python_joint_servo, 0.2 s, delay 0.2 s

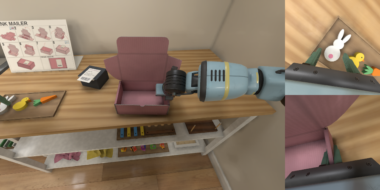R joints 120 27 -108 98 -124 66 -97, 614 -115 29, 53 -1 -85, -1 -100 0, 9. L joints 130 72 -118 62 -84 63 -160, 530 679 40, 21 13 -97, 51 -86 0, 70. Torso joints 385. Base. Head 0 47. Camera 202 0 467, 68 0 -73, 0 -100 0
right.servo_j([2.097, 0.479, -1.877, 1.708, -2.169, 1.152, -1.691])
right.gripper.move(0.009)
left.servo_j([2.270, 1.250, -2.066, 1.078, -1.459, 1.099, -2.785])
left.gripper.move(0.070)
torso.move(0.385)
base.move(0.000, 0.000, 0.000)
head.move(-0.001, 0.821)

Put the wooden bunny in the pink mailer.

right.servo_j([2.096, 0.478, -1.878, 1.710, -2.175, 1.153, -1.686])
right.gripper.move(0.000)
left.servo_j([2.228, 1.245, -2.065, 1.070, -1.447, 1.058, -2.788])
head.move(-0.002, 0.819)
